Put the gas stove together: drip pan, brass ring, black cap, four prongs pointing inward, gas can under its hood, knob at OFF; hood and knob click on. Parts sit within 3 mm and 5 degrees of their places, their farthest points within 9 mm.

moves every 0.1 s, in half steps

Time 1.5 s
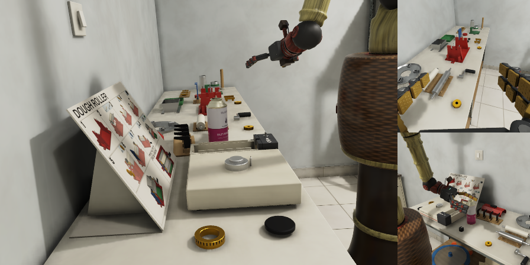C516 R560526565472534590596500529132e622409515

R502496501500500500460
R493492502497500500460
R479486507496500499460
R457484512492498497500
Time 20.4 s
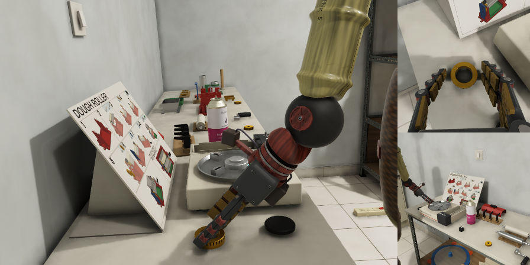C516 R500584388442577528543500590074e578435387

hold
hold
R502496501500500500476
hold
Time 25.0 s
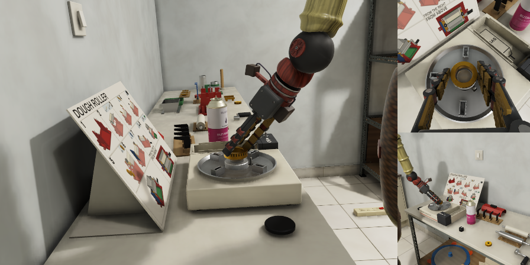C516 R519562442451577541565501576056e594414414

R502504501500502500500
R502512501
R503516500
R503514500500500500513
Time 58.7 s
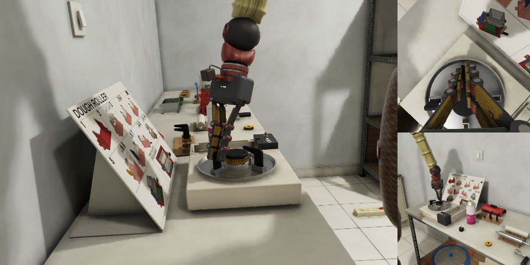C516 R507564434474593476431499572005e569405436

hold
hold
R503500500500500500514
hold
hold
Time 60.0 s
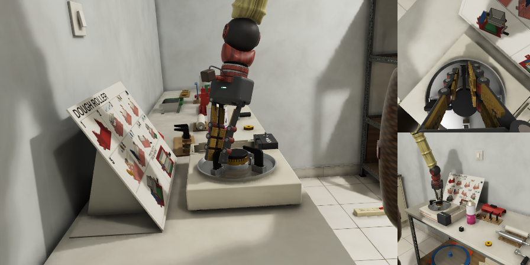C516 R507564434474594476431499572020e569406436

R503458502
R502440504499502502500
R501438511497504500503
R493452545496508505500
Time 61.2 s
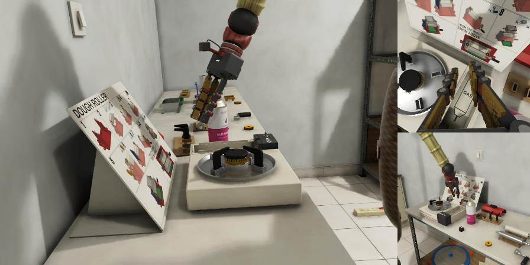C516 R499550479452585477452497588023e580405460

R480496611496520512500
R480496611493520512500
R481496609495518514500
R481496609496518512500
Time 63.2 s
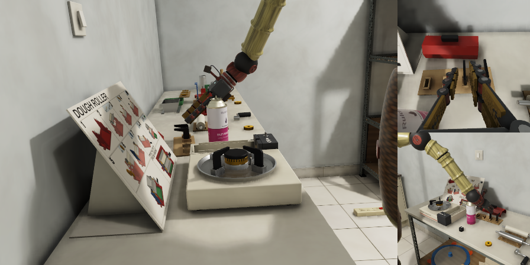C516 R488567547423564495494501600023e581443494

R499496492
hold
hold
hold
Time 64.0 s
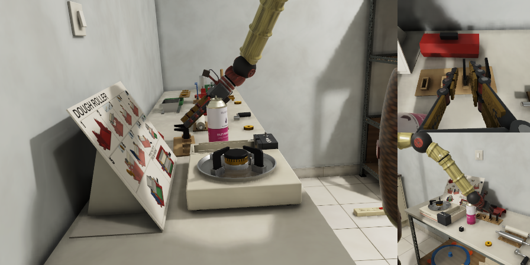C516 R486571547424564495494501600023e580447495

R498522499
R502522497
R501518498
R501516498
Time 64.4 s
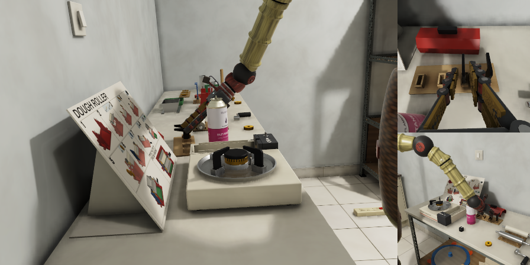C516 R486577547423564494493500600023e579452496

R500508497
R501500496
hold
R502494497500502500477
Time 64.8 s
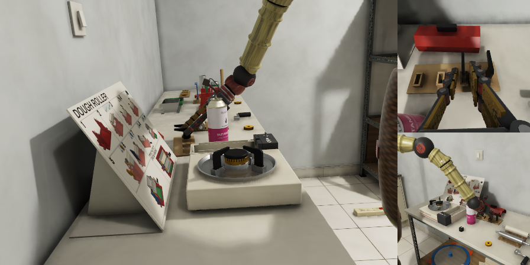C516 R486578547423564494493500600023e579454496

hold
hold
hold
hold
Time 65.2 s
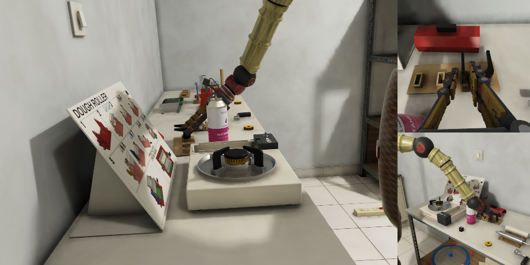C516 R486578547423564495494500600020e579453496

hold
hold
hold
hold
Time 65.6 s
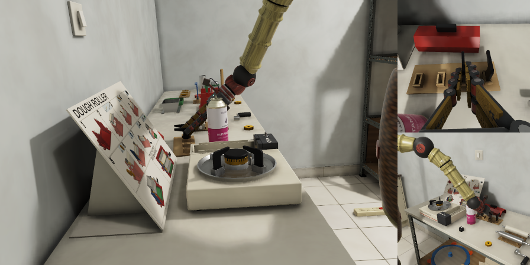C516 R486578547423564495494500600006e579453496

hold
hold
hold
hold
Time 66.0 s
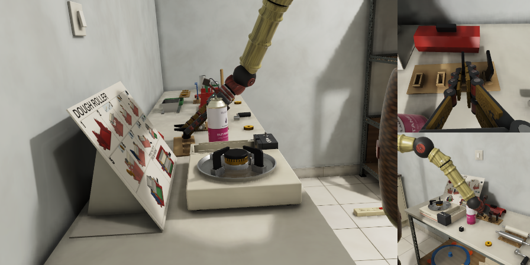C516 R486578547423564495494500600005e579453496

hold
hold
hold
R501494498
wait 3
R502480497
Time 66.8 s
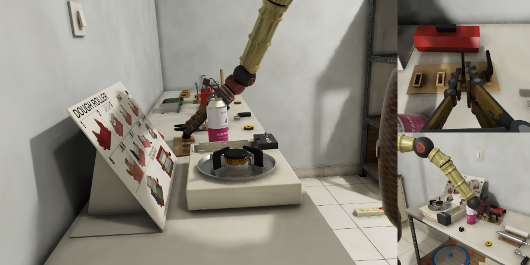C516 R486578548423564495494500600005e579453496

R502464497
R501450493501498498500
R501446486500494500500
R501434476500490500500
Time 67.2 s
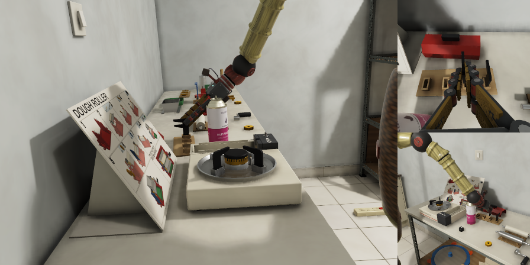C516 R486568546424564493491500600005e580446494

R502424461500486500500
R502414446500484500500
R502416428500480500500
R503436411500478500500
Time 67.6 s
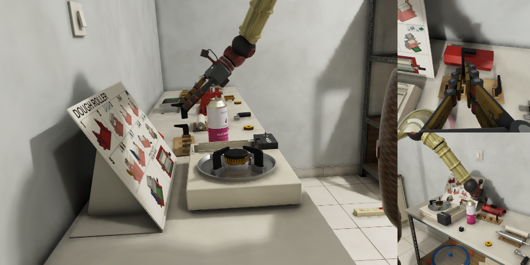C516 R486551534425564485479499598005e582431489

R506462398500478500500
R516484391497480500500
R529492391497480500500
R548496396499480502500
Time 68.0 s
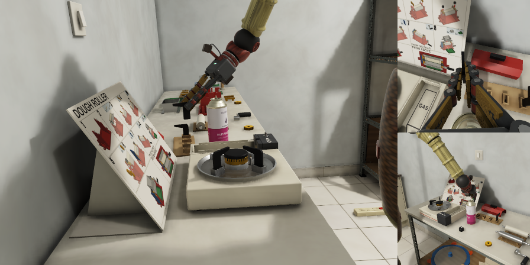C516 R490548511428564474466500594005e582422481

R560496403499478502500
R568496406498478499500
R570498410498480499500
R572498411499480502500
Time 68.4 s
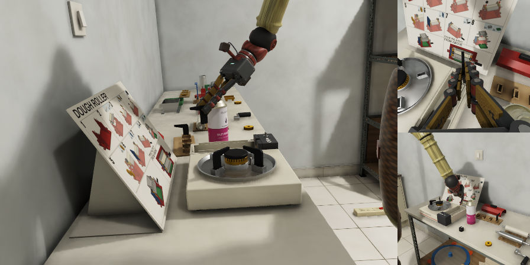C516 R503548494432564465454500589005e587416475

R573498412499480502500
R573496412498480499500
R574498411498480499500
R573502412500480500500
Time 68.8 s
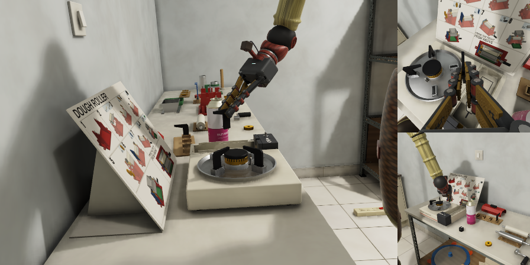C516 R520548473438564455441499581005e592410470

R573508415500480500500
R562520427498480499500
R547534446498484499500
R527538468498490499500
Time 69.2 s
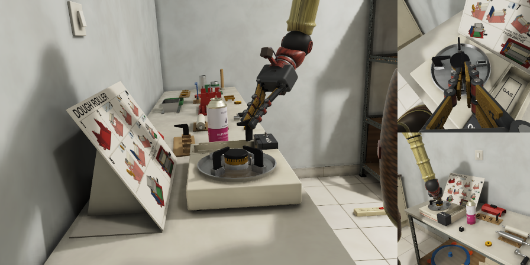C516 R531554459444564448432500573005e593411468

R514532485500494500500
R506518495
hold
hold
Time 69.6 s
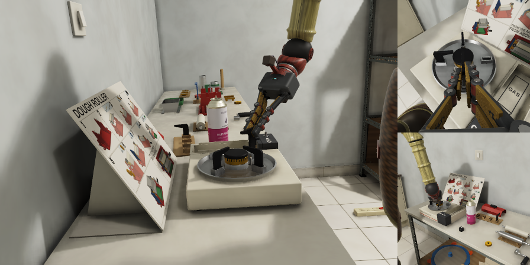C516 R532558458445564447430500572005e592415470

hold
R503498500
R502502501
R503508500
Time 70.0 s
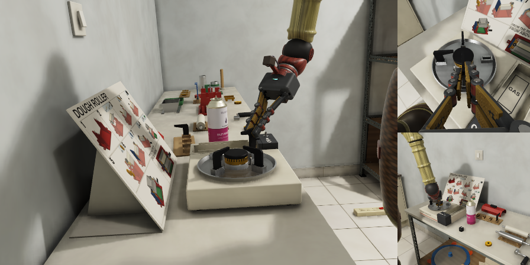C516 R532559458445564447430500572005e592415470

R503512500
R503514500502502501500
R501514498
R501514498
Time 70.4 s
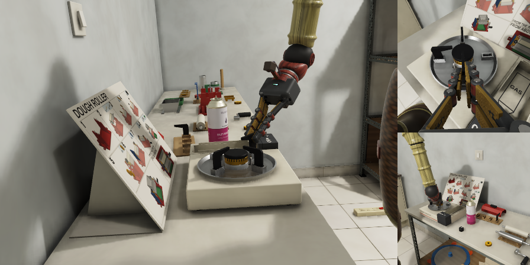C516 R532562458444564448431499572005e591418471

R501514498
hold
R501500498
hold
hold
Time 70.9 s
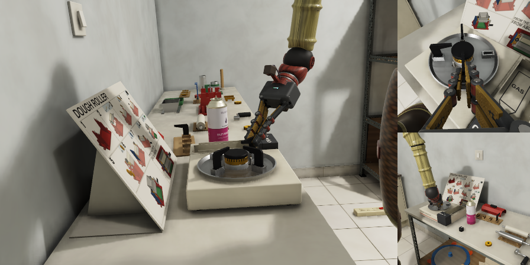C516 R532564458444564448431499572005e590420472

hold
hold
R502498501
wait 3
R501498498500500500514
hold
hold
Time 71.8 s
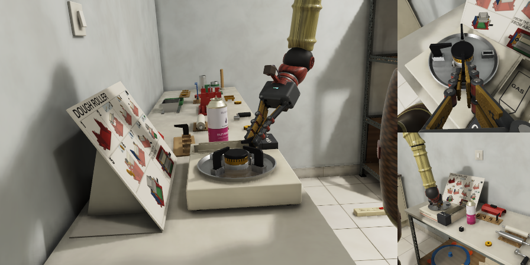C516 R532564458444564447431499572005e590420473

hold
hold
hold
hold
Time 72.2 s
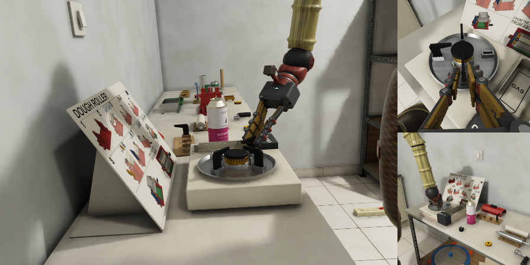C516 R532565459444564447431499572020e590420473

hold
hold
hold
hold
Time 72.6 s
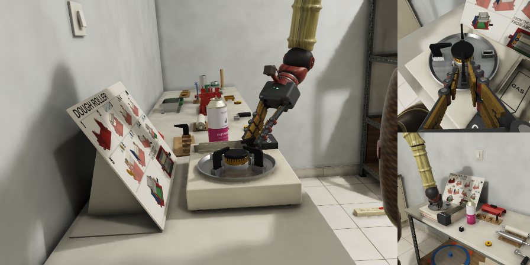C516 R532564458444564447431499572020e590420473

R503482500
R503464500
R501446498
R502438497
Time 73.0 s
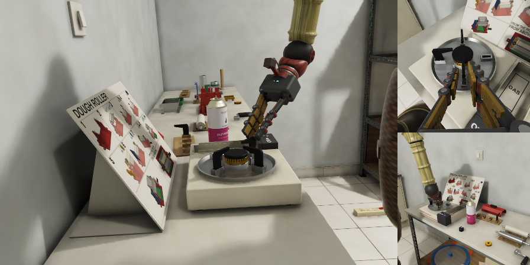C516 R532558459444564448431499572020e592415470

R500444500
R500462500
R500480497
hold
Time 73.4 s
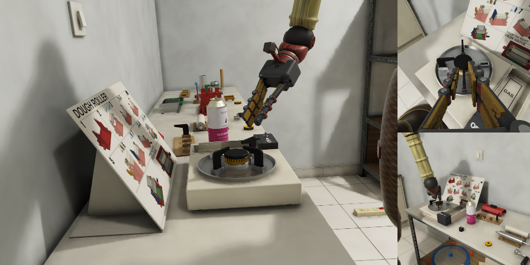C516 R532550459444564448431499573020e595408466

hold
R503498500
hold
hold
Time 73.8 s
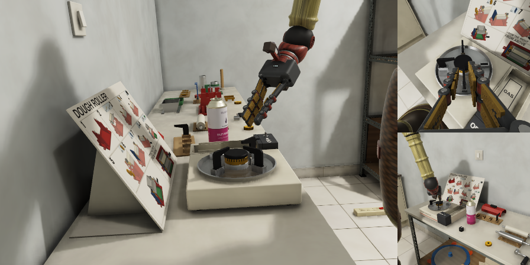C516 R532550459444564447431499572020e595408467

B501498500
B503493500
B507485500
B511476500
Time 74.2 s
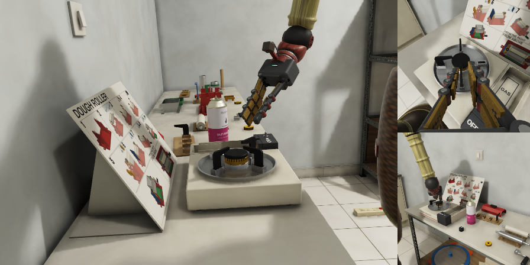C516 R532550461444564448431499572020e595408470

B514468500
B517460500
B520454500
B523449500
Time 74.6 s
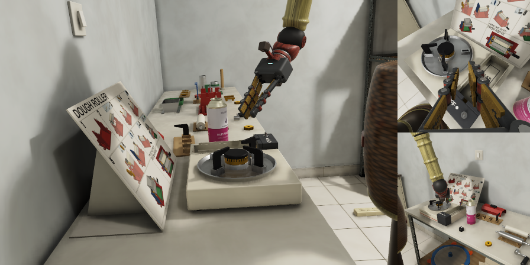C516 R533550483444564447431499572020e596408488

B525444500
B526440500
B527438500
B528437500
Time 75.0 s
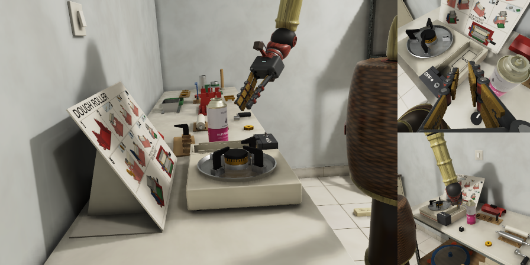C516 R534550507444564447431499572020e596408516

B529436500
B528436500
B527438500
B526441499
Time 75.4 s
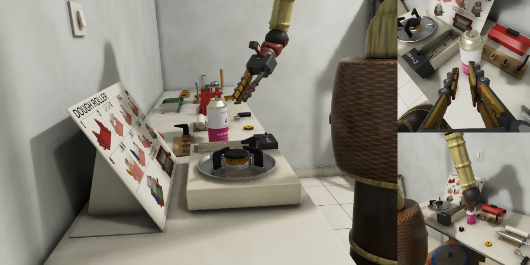C516 R535550541444564447431499572020e597408546

B524445499
B522450500
B519457500
B516463500
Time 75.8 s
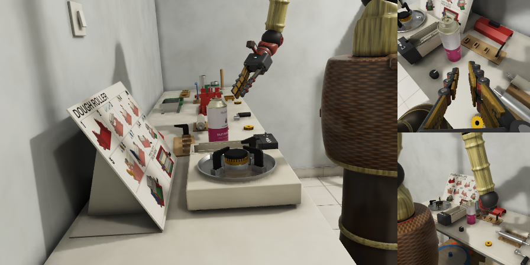C516 R536550564444564447431500572020e598408569

B513470500
B510478500
B507487500
hold
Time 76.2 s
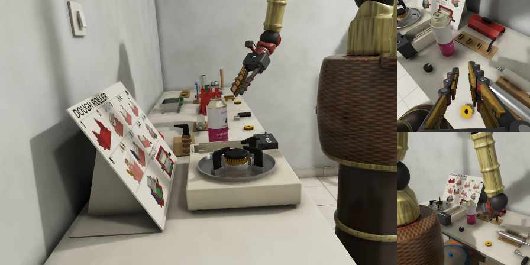C516 R536550573444564447431500572020e599408580

hold
hold
hold
hold
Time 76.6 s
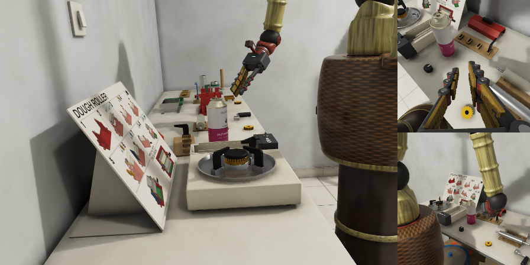C516 R536550572444564448431499572020e599408581

hold
hold
hold
hold
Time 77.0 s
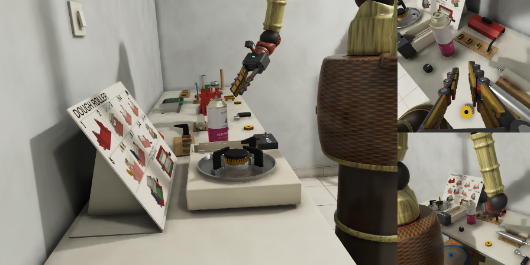C516 R536550573444564447431499572020e598408581

R486490495500506500503
R469482491500514500500
R444482484500520500500
R423486478500526500500
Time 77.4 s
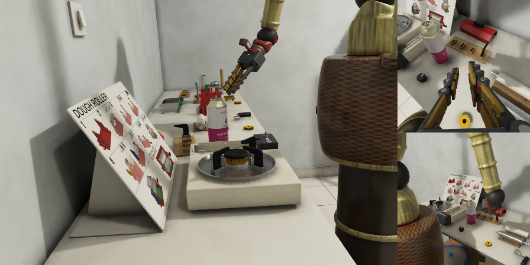C516 R529547571440564452438500578020e597406576

R406494475500532500503
R397498473500536500500
R395502472500536500500
R397510473502538501500
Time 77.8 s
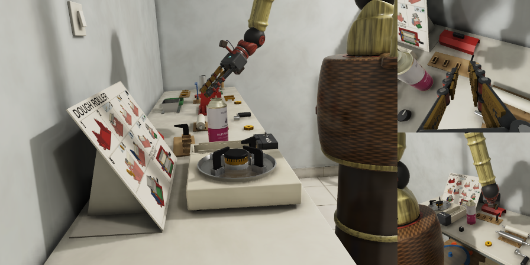C516 R507547566430564468458500591023e589407565

R407530476502538501500
R419546480502538501500
R440562486502534501500
R462566491500530500500
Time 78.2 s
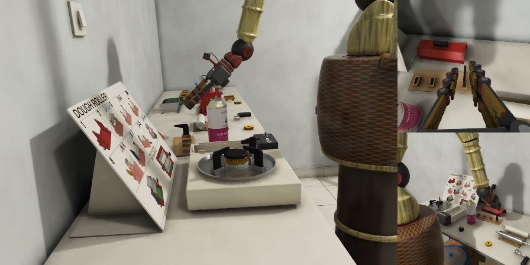C516 R487559561424565489486500599023e579417554

R482556497500520500500
R493538499502512501500
R499518502
hold
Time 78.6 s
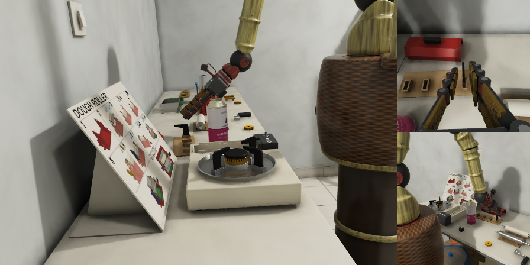C516 R485567561424564495494500600023e575425552

hold
hold
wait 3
R503496502
hold
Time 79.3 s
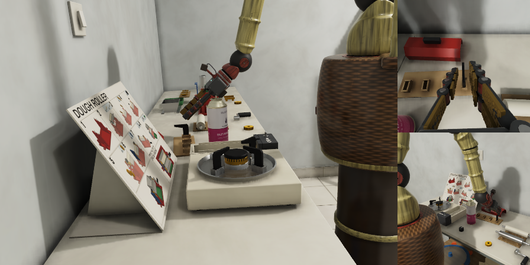C516 R485567561424565495494500600023e575425552

hold
hold
R503510500499500502500
R502522497
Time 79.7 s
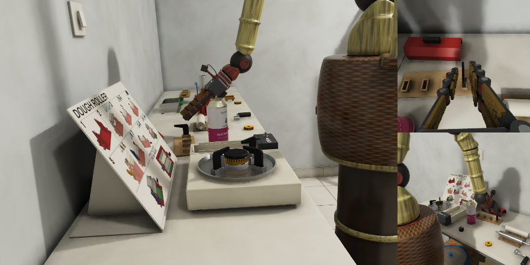C516 R485569561424564495494500600023e574426552

R502528497
R500524500
R503524500
R504520501
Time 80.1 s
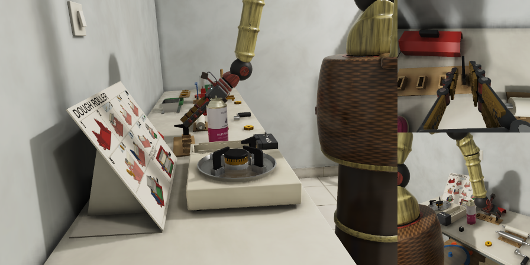C516 R485575560423564495494500600023e571432553

R504520501
R504516501
R503508500
hold
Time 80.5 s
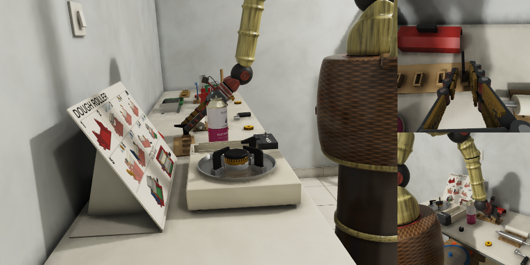C516 R485578560423564495494500600023e570435553

R502496501
R502496501500500500477
hold
hold
hold
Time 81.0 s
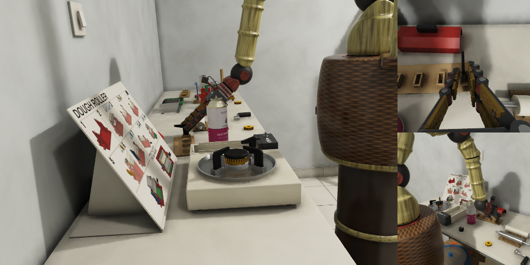C516 R485578561423564495494500600017e570435553

hold
hold
hold
hold
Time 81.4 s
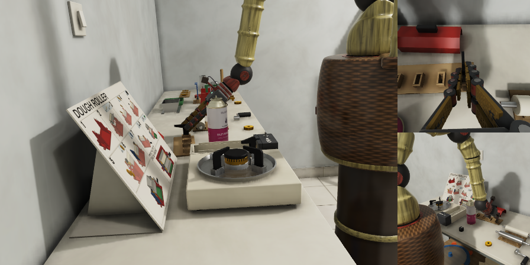C516 R485578560423564495494500600005e570435553

hold
hold
hold
hold
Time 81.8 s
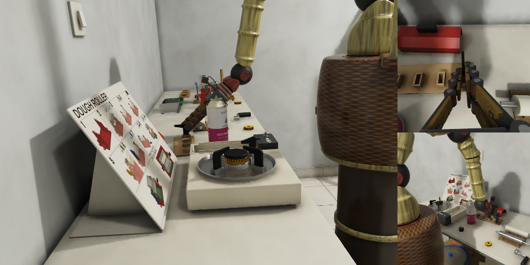C516 R485578560423564495494500600005e570435553

R503480500
R503464500500498500500
R502452497500494500500
R505452494500490500500
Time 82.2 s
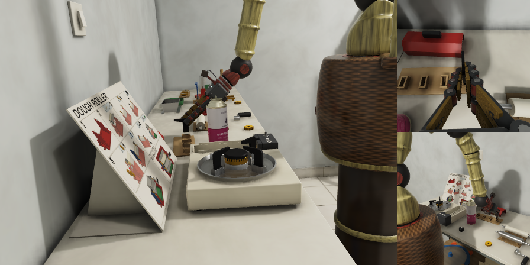C516 R485571560424564493491500600005e572430553

R504450485499482502500
R506446476497472500500
R506442472498466499500
R507440468500462500500
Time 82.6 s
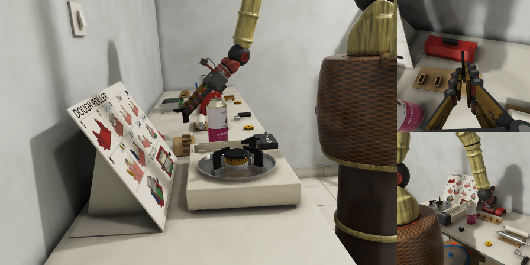C516 R486560555427565478471500596005e575421554

R509446462499460502500
R512454456497460500500
R512464451497462500500
R512470446500462500500
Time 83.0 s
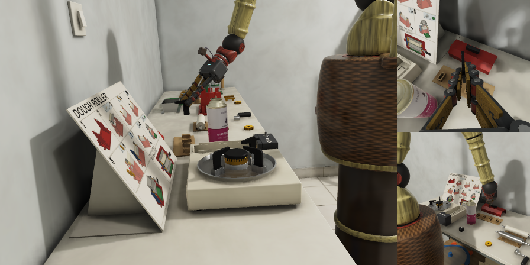C516 R488551545436564458446500584005e576414556

R514478440500460500500
R516484437497460500500
R518490435497462500500
R516494434499462502500
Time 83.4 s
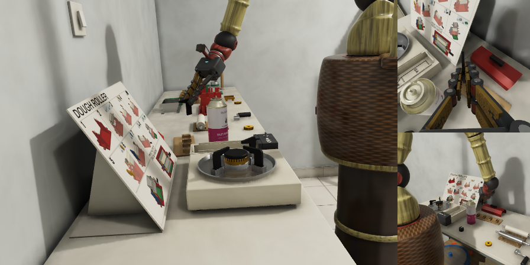C516 R490549531450564442424500565005e573413554

R518496431500460500500
R517496432498462499500
R517496432498462499500
R517496432499462502500
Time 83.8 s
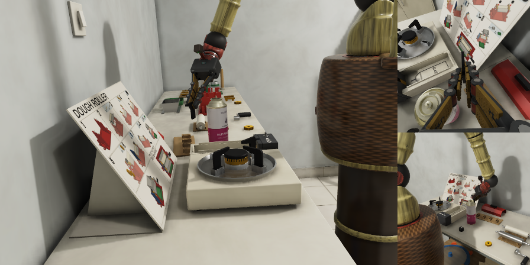C516 R493549516469565430409501541005e567414550

R517496432499462502500
R516496434499462502500
R518496435498462499500
R519494434498462499500
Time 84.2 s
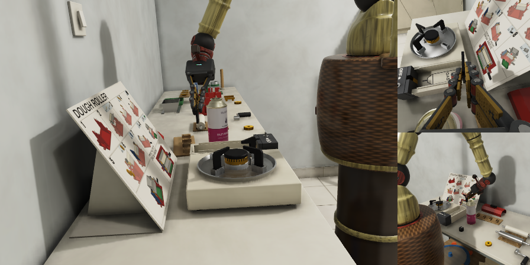C516 R496549501490565424401501513005e561417544

R517494432499464502500
R516496434499464502500
R518496435500462500500
R516496437500462500500
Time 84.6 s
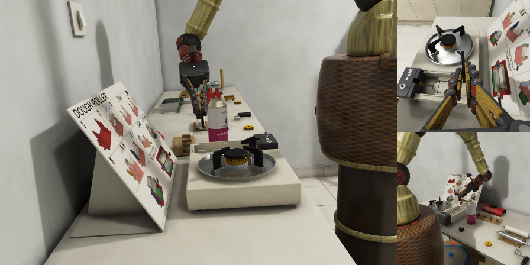C516 R499549486512565425401501485005e556421535

R518496435498464499500
R518496435497464500500
R516498437499464502500
R517500439499464502500
